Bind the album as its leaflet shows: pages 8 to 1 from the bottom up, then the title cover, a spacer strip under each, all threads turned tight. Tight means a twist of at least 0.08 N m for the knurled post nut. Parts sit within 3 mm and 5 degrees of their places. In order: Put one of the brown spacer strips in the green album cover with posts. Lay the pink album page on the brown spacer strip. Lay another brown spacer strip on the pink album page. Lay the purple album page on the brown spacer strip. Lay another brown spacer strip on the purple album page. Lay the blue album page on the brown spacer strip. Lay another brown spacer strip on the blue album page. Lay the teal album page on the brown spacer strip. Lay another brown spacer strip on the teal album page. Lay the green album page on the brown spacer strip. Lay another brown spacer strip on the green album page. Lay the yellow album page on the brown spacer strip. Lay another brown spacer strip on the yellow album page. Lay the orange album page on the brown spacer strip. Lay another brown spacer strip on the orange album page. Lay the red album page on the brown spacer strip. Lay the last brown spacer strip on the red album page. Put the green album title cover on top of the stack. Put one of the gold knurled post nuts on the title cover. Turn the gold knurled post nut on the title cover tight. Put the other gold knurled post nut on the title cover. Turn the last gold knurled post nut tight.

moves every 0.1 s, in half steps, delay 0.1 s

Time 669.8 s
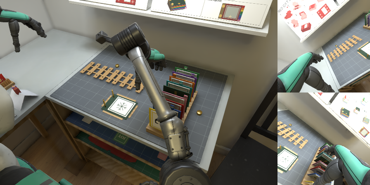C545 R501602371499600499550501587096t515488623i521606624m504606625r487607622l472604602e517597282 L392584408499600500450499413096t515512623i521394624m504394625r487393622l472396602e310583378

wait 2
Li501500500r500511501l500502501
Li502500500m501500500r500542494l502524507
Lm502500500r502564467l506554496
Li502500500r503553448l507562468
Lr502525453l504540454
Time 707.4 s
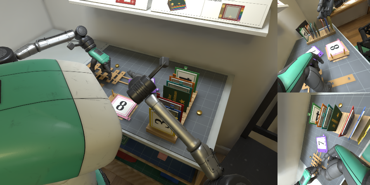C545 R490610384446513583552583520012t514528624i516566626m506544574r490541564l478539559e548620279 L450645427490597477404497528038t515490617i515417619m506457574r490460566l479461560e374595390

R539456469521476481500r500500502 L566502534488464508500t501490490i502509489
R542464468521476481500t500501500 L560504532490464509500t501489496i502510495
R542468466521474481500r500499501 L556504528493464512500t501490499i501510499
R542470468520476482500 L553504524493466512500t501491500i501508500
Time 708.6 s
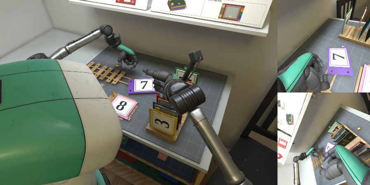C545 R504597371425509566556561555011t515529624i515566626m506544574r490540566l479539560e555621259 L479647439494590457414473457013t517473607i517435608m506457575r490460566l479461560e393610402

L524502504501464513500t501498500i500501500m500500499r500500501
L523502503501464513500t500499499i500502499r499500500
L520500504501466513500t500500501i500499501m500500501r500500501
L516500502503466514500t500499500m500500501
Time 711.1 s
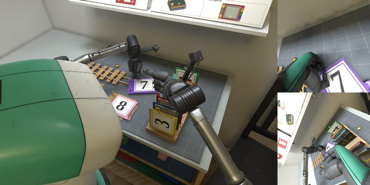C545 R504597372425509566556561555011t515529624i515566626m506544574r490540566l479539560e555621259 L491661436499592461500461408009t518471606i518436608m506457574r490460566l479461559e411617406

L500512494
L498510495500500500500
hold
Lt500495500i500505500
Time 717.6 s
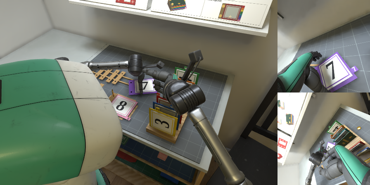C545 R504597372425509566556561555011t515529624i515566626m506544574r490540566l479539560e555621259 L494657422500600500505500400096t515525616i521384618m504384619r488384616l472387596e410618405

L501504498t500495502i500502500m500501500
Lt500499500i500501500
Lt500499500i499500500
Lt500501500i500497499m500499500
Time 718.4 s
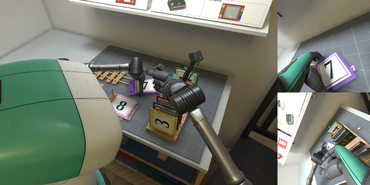C545 R504597372425509566556561555011t515529624i515566626m506544574r490540566l479539560e555621259 L494660422500600500505500400096t515520619i521385618m504385620r488384616l472387596e411619405

L500510500
hold
L500500500500498500500
Li500502501m500503501r500501501l500501501
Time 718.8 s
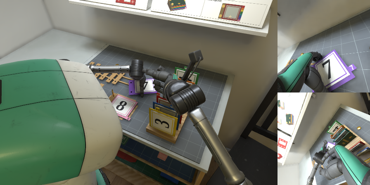C545 R504597372425509566556561555011t515529624i515566626m506544574r490540566l479539560e555621259 L494662422499600500505500400096t515521618i521385619m504384621r488384616l472387596e411620405

Lt500494504i500507504m500508504r500507504l500506504
Lt500489506i500512506m500513504r500512505l500510507
Lm500505503
Lt500496502i500505502m500506502r500504502l500504503
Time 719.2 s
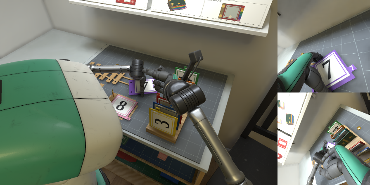C545 R504597372425509566556561555011t515529624i515566626m506544574r490540566l479539560e555621259 L494662423500600500506500400096t515517621i521391622m504389623r488390620l472393600e411620405

L498502499499500502500t500501499i500499499m500504501r500497499l500502501
Lm500505501
hold
Li500498500
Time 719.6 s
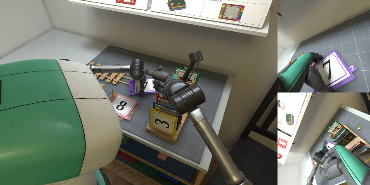C545 R504597372425509566556561555011t515529624i515566626m506544574r490540566l479539560e555621259 L494661423499600501506501400096t515516621i521392623m504392624r488391620l472398603e411620405

Li500498499
hold
hold
Lt500498501i500504502m499500500l500501501
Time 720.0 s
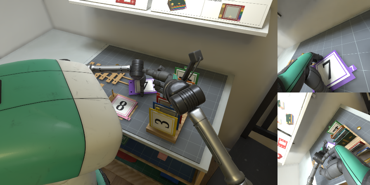C545 R504597371425509566556561555011t515529624i515566626m506544574r490540566l479539560e555621259 L494661423499600501506501400096t515517621i521391623m505392624r488390620l472398603e411620405

Lt500492502i500505502m499501500
Lt500487503i500507502m499503500r500501500
Lt500487503i500508503m500504501
Li500510503m500505501
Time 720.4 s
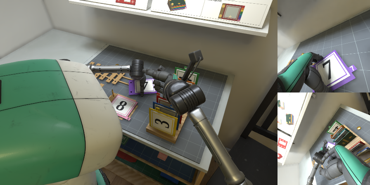C545 R504597371425509566556561555011t515529624i515566626m506544574r490540566l479539560e555621259 L494661422499600501506501400096t515514622i521392623m504392624r488390620l472398604e411620405

L500500500t500491502m500506501
L500496500
L500488500
L500480500
L498472499
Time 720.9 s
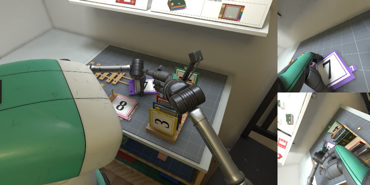C545 R504597372425509566556561555011t515529624i515566626m506544574r490540566l479539560e555621259 L494661422499600500506500400096t515513622i521393624m504393624r488391620l472399604e411620405

L498468499
L500470500e501486503
L501478498
L500486500
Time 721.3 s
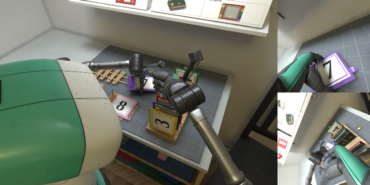C545 R504597372425509566556561555011t515529624i515566626m506544574r490540566l479539560e555621259 L494654422499600500506500400096t515513622i521393624m504393624r488391620l472399604e412617406

hold
hold
Ri500499500 L497496501499502497500
Rt500501500i500498500 L492492503500506496500
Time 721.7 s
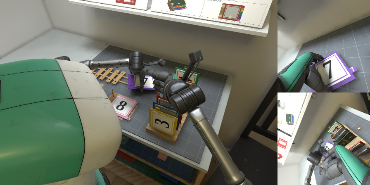C545 R504597372425509566556561555011t515529624i515566626m506544574r490540566l479539560e555621258 L494653422499600500506500400096t515513622i521393624m504393624r488391620l472399604e411617406

Rt501505499i501494499m500500498r500500498l500500498 L482484506499512493500
R497500501t501500500i500499500m500499500r500500499l500500499 L476478510496516488500
R492504508494504504500t501504499i501495499m500500499 L474476511495518485500
R485510515490508509500t500499501i500502501m500500501r500500501l500500501 L473478513497518486500t499491502i499509503m501505501
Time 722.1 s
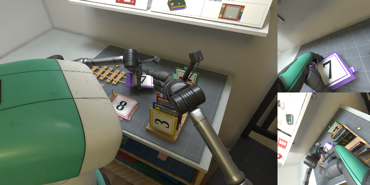C545 R504597372426509566556562555007t515531624i516563625m506543574r490540565l479539559e555620260 L491650424506600498496498400096t515513622i521393624m504393624r488391620l472399604e401613404

R477516525484512513500t500501500i500498500 L473482513497518486500
R472522532479516515500t500506499i500494498m500500498r500501498l500500499 L473482513495518485500
R469526533478518517500t499500500i499501500m500500501r500500501l501500500 L473482513495518485500t499490502m501507502l500501501
R471528533477520519500m500500501r500500501 L474484511497518486500t500491503i500503501m499503501l500499500
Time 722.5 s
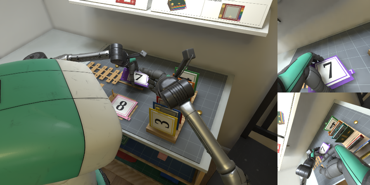C545 R500601377430510571555572543004t515533624i516561625m506543574r490540565l478539559e554619266 L486646426514599495484497401096t515508623i520401626m505395625r488390620l472399604e390607401

R471528533477520519500l500500501 L474486511497518486500t501503501i501496499r500507502
R472532532477520519500t500498501 L476486512497518486500m499499500r500506502
R482524523484514513500i500501500 L481490509498514490500t500506499
R492512510493506506500 L491496505498506495500i500498499
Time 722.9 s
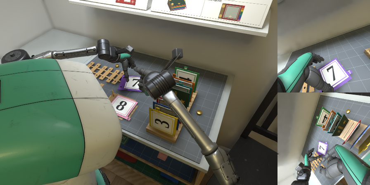C545 R494607384440514578549584523007t515532624i515563626m506543575r490540566l479539560e550617277 L481643428523597490471497404092t515506625i521399626m504398626r488395621l472399604e378600394

R500500500499502502500
L501498498
hold
hold
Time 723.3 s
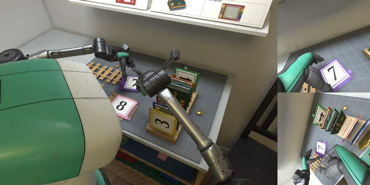C545 R494609385442515580547586518007t515531625i515564626m506544575r490540566l478539560e549617279 L480643429525596488468497405094t515509624i521402626m504397626r488396621l472400604e376598393

L500500500
hold
Lt500501500i501495499r500507501l500499500
Lt500502499i502494498m501498499r500531497l501516505
L498498499t500503499i503493498m502497499r501559472l505547498
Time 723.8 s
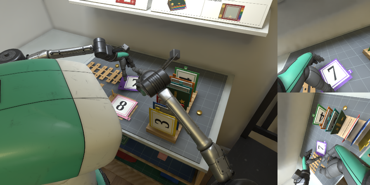C545 R493609385442515580547586519007t515531625i515564626m506544575r490540566l478539560e549617279 L480643429525596488468497405095t515509624i521401626m504397626r488398622l472399604e376598393

Lm502497500r502554452l507561473
Lr501530450l505543453
Lr500507471l502517458
Lr501501492l500500479
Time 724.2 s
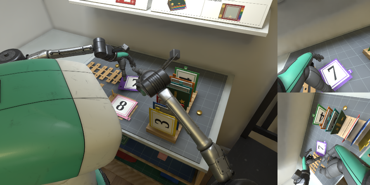C545 R493609385442515580547586519007t515531625i515564626m506544575r490540566l478539560e549617279 L480642429525596488468497405096t515512623i524394624m506394625r489459578l479461582e376598393

Lr501500498l501500496
Rt500495500i499505500 Lt500491501i500505501m500505499r501500497l500499498
Rt500490500i499511500 Lt500485501i500510501m500510499
Rt500485500i500516500 Lt500485501i500512501m500511500
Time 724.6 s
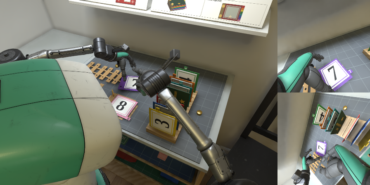C545 R493609385442515580547586519011t515529625i515566626m506544575r490540566l478539560e549617279 L480642429525596488468497405095t515507624i524397625m506397625r490460567l479461561e376598393

Rt500483500i500518500 Lt500488500i500512500m500513500
Rt500482500i500518500 Lt500488500i500511500m500513500
Rt500481500i500517500 Lt500486500i500511500m500512500
Rt500481499i500517499 Lt500485500i500511500m500512500
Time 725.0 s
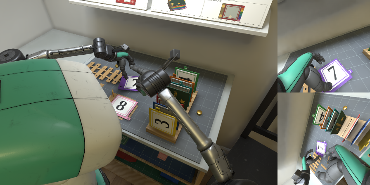C545 R493609385442515580547586519037t515512625i515585626m506544575r490540566l478539560e549617279 L480642429525596488468497405067t515493624i524411626m506411625r490460566l478461560e376598393

Rt500485499 Lt500488500i500511500m500512500
Lt500491500i500512500m500512500
Lt500492500i500512500m500512500
Lt500499500i500506500m500505500
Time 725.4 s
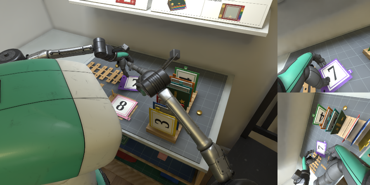C545 R493609385442515580547586519066t515492624i515602625m506544575r490540566l478539560e549617279 L480642429525596488468497405037t515477624i524425626m506425625r490460566l478461560e376598393

Lt501496499i500503499r500500499l501500499
Lt501500500i500502500m500501500r499500500
Li500501500m500501500r499500500
Lt500496499i500503499m500503499r500500499l500500499
Lt500499500i500502500m500501500r500500501l500501500
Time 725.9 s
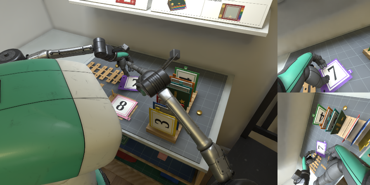C545 R493609385442515580547586519067t515491624i515602625m506544575r490540566l478539560e549617279 L480642429525596488468497405026t516473624i524433625m506432625r490460566l479461559e376598393

Li500501500
Lt500496499i500502500m500502500r500500499l500500499
Lt499500500i500501500m500501500r500499500l501500500
Lt500499500
Lt500496499i500502499m500502499r500500499l501500500
Lt500501500i500499500m500499500r500500501l500500501
Lt500497500i500502500m500502500r500500499l500499500
Lt500494499i499503500m500503500r500500497l500500498
Lt501490498i499505499m500505499r500500497
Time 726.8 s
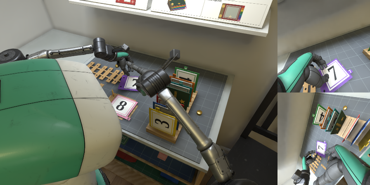C545 R493609385442515580547586519067t515491624i515602625m506544575r490540566l478539560e549617279 L480642429525596488468497405020t515470623i524435625m506434625r490460566l479461559e376598393

Lt500503501i500499501m500500501r500500501l500500501
Li501497501r500500502l500500502
hold
L500500500r500500501
